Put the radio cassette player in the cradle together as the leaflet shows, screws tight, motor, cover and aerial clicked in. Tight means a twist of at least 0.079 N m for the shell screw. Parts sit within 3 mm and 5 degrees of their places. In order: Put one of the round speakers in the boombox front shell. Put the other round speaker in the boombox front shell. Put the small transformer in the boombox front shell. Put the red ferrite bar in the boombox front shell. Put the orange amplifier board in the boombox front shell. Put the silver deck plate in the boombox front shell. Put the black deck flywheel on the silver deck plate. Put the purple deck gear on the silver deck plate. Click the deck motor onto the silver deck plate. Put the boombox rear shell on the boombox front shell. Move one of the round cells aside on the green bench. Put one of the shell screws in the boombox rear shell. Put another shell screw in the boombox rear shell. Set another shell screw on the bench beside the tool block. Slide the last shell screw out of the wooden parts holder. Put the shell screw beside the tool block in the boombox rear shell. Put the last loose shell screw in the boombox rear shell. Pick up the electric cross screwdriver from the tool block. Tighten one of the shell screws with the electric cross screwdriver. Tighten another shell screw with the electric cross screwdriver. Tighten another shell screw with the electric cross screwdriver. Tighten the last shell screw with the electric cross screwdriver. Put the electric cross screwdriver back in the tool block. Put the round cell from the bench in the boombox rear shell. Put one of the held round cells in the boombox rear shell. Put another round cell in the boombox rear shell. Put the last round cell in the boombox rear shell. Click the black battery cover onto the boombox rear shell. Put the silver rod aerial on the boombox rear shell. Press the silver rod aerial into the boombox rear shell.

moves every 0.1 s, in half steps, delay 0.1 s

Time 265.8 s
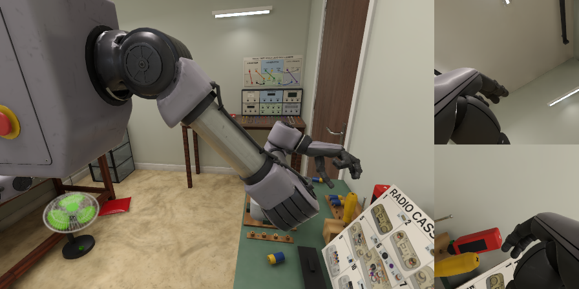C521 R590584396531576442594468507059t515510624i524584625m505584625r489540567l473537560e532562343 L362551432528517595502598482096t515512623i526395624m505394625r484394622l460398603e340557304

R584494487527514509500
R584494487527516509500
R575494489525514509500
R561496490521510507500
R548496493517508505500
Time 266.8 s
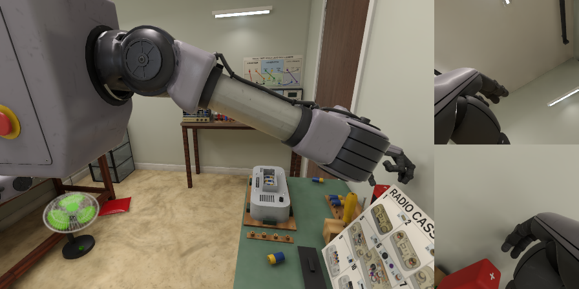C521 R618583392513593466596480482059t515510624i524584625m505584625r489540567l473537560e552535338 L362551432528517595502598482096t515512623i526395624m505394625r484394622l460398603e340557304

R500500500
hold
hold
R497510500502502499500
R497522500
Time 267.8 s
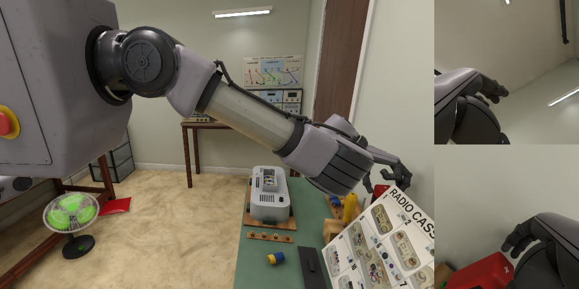C521 R618592392513593467596479481059t515510624i524584625m505584625r489540567l473537560e547545341 L362551432527517595502598482096t515512623i526395624m505394625r484394622l460398603e340557304

R500520500
hold
hold
R500500500
Rt500504500i500496500m500497500
Rt500505500i500495500m500495500
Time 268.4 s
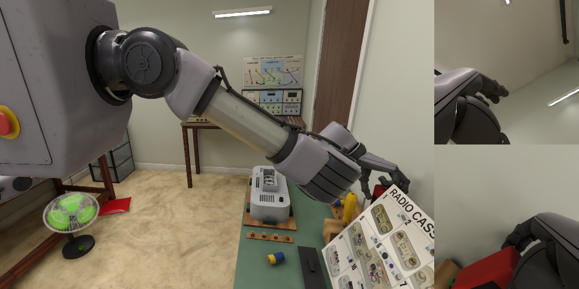C521 R618595392514593467596479481059t515510624i524583625m505584625r489540567l473537560e545547342 L362551432527517595502598482096t515512623i526395624m505394625r484394622l460398603e340557304

Rt500505500i500495500
Rt500504500i500495500m500495500
Rt500504500i500495500m500495500
Rt500504500i500495500m500495500
Rt500504500i500495500m500495500
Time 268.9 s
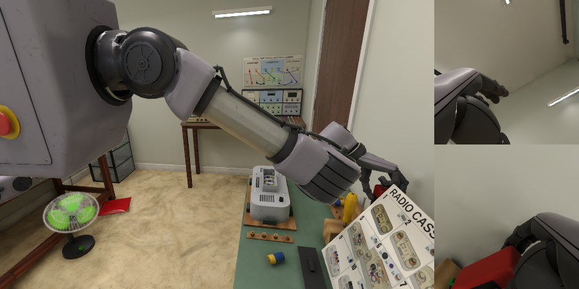C521 R618595392514593467596479481043t515517624i523575625m505576625r489540567l473537560e545547342 L362551432527517595502598482096t515512623i526395624m505394625r484394622l460398603e340557304

Rt500504500i500495500m500500501
Rt500507499i500497499m500497499r500500499l500500499
Rt502525494i499489497m500488496r500500497l500500498
Rt504540485i498481494m500480492l500500497
Rt505544482i498478494m500479492r500500497
Rt505544482i498476493m500477491r500500497l500500497
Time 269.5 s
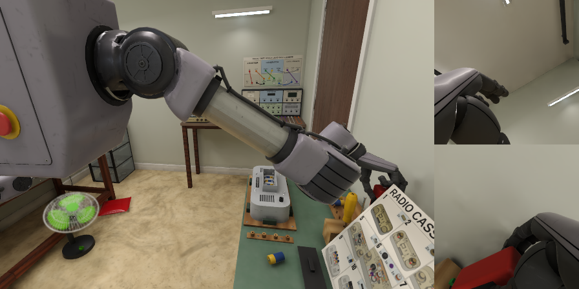C521 R618595392513593467596479481037t515521624i523572625m505573625r489540564l473537557e545547342 L362551432527517595502598482096t515512623i526395624m505394625r484394622l460398603e340557304

Rr500500497
Rr500500497l500500498
Rt506544481r500500497l500501498
hold
Rr500501498l500501498
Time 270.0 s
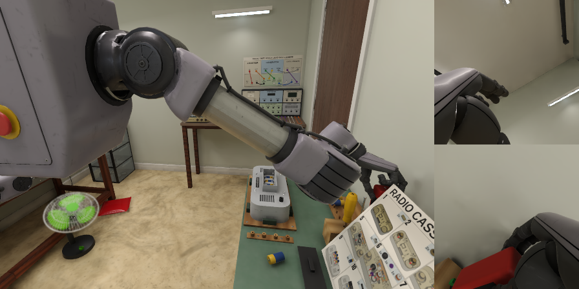C521 R618595392513593467596480481036t514521624i523571625m505573625r489540559l473538554e545547342 L362551432527517595502598482096t515512623i526395624m505394625r484394622l460398603e340557304

hold
R502498499
Rt507544481r500501498l500501499
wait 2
R500482500
R500466500
R504444499
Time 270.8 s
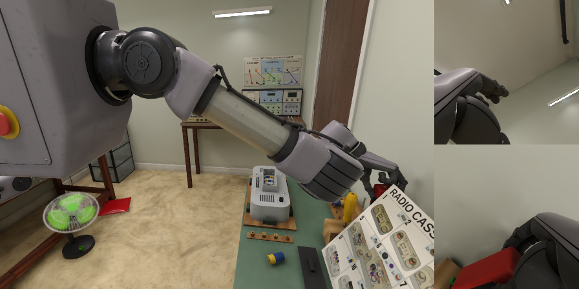C521 R618592392513593467596480481036t515521624i523571625m505573625r488542556l472539552e547544341 L362550432527517595502598482096t515512623i526395624m505394625r484394622l460398603e340557304

R504430502
R503422500
R497426505
R474442528498492501500
R448456554497482505500
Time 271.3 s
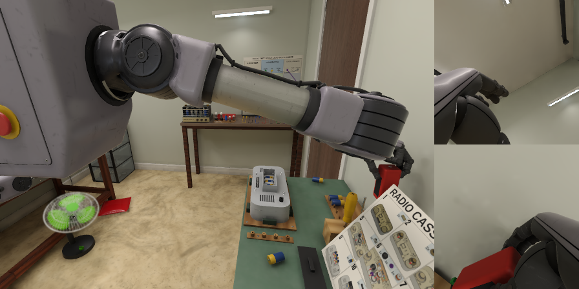C521 R617576393514593467596479482036t515521624i523571625m505572625r488542556l472539552e556525337 L362551432528517595502598482096t515512623i526395624m505394625r484394622l460398603e340557304

R429472572495476507500
R421480578497476505500
R418488580497476502500
R418492580498474501500
R416498577498476501500
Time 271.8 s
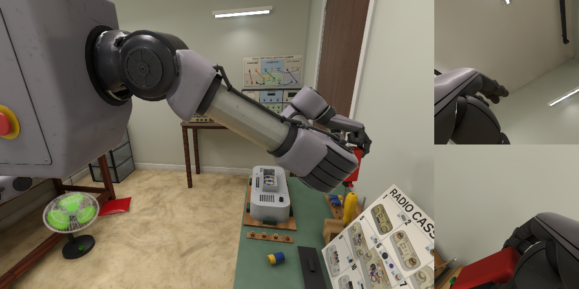C521 R596570415518593468598483506036t515521624i523571625m505572625r488542556l472539552e543550352 L362550432527517595502598482096t515512623i526395624m505394625r484394622l460398603e341557304

R413500574499478498500
R412500572500478497500
R410498566503480498500
R406492562503482498500
R410486554503484498500
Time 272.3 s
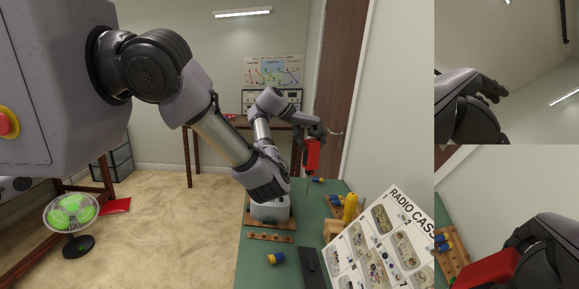C521 R572570434525593473595481525036t515521624i523571625m505572625r488542556l472539552e520568371 L362551432527517595502598482096t515512623i526395624m505394625r484394622l460398603e341557304

R421484542503486498500
R440486530503490498500
R467500516502494499500
R489512506
R500512500
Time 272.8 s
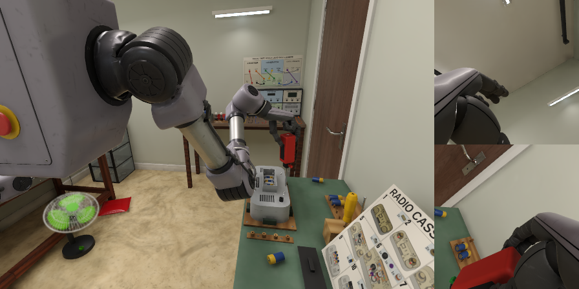C521 R559569441529593477592479532036t515521624i523571625m505572625r488542556l472539552e506573378 L362551432527517595502598482096t515512623i526395624m505394625r484394622l460398603e340557304

R500504500
hold
hold
hold
R504506499501500504500
R507514499501500507500
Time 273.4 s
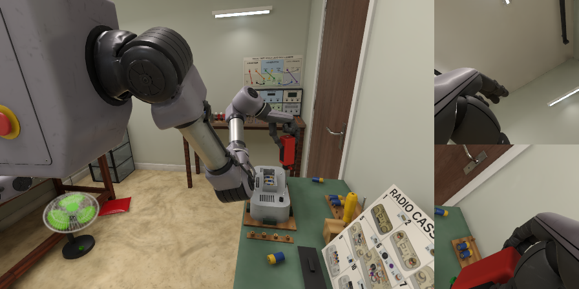C521 R559570441529593477592479532036t515521624i523571625m505572625r488542556l472539552e506573378 L362551432527517595502598482096t515512623i526395624m505394625r484394622l460398603e340557304

R506516498499500506500
R503512500
R498508501
R500504500
R500502500
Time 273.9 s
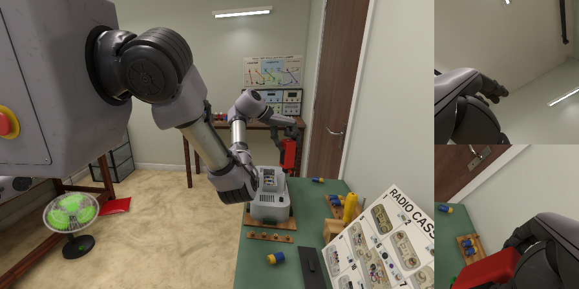C521 R560573441526594477593483532036t515521624i523571625m505572625r488542556l472539552e508573376 L362551432527517595502598482096t515512623i526395624m505394625r484394622l460398603e340557304

R501502502
R500504503
R500504500
R500504500
R500506500
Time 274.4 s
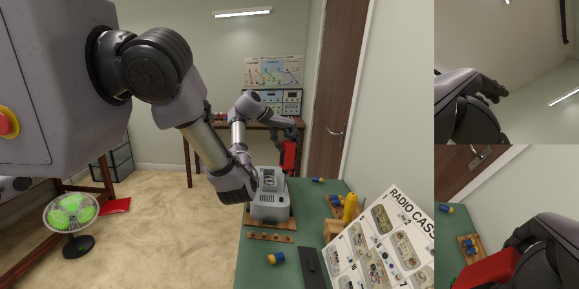C521 R560574441526594477593483532036t515521624i523571625m505572625r488542556l472539552e507573376 L362551432527517595502598482096t515512623i526395624m505394625r484394622l460398603e340557304

hold
hold
hold
R499504498
hold
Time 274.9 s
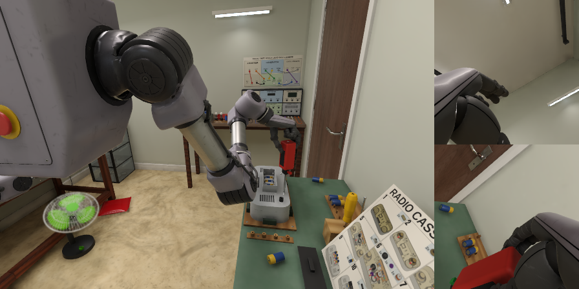C521 R560575441525594477593483532036t515521624i523571625m505573625r488542556l472539552e507573376 L362551432527517595502598482096t515512623i526395624m505394625r484394622l460398603e340557304

R500506500
hold
hold
R499506498
hold
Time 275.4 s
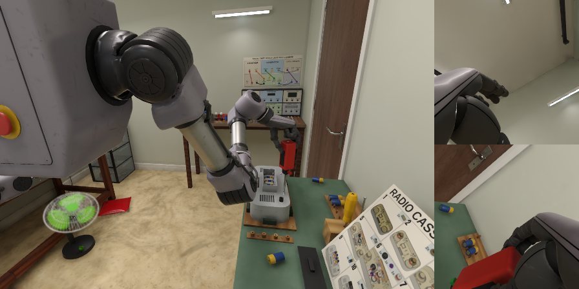C521 R560575441526594477593482532036t515521624i523571625m505573625r488542556l472539552e507573376 L362551432527516595502598482096t515512623i526395624m505394625r484394622l460398603e340557304

hold
R499506498
hold
R499508498
hold
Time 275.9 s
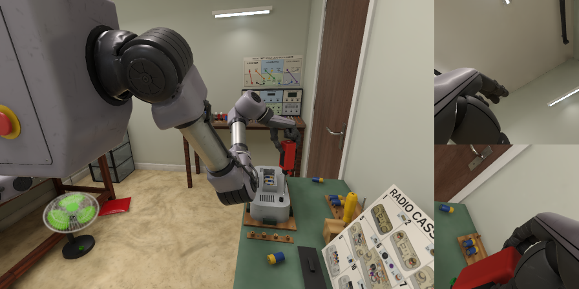C521 R560575441526594477593482532036t515521624i523571625m505573625r488542556l472539552e507573376 L362551432527517595502598482096t515512623i526395624m505394625r484394622l460398603e340557304

hold
hold
hold
R499508498
hold
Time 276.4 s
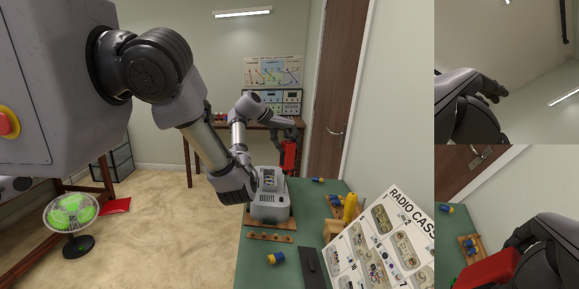C521 R560575441526594477593482532036t514521624i523571625m505573625r488542556l472539552e507573375 L362551432527516595502598482096t515512623i526395624m505394625r484394622l460398603e340557304

hold
R499508498
hold
hold
R499508498
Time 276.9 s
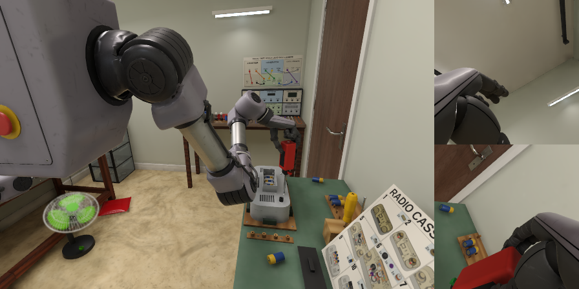C521 R560575441526594477593482532036t514521624i523571625m505573625r488542556l472539552e507574375 L362551432527516595502598482096t515512623i526395624m505394625r484394622l460398603e340557304

hold
hold
R499508498
hold
R499510498
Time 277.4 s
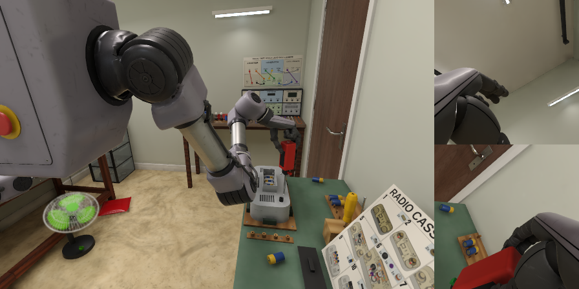C521 R560575441526594477593482532036t514521624i523571625m505573625r488542556l472539552e507574375 L362551432527516595502598482096t515512623i526395624m505394625r484394622l460398603e340557304

hold
R499510498498500501500t508544481r500501500l500501499
hold
hold
hold
